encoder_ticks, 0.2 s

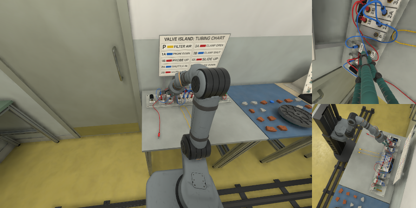R joints 12 -14 8 118 -10 21 30, 670 -17 108, 59 0 -81, -39 -87 -29, 14. Torso joints 598. Base. Head -5 44. Camera 22 162 636, 72 -6 -69, -9 -100 0
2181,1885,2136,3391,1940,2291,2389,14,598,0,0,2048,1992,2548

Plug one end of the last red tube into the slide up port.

2179,1886,2137,3392,1939,2291,2391,1,598,0,0,2048,1992,2548
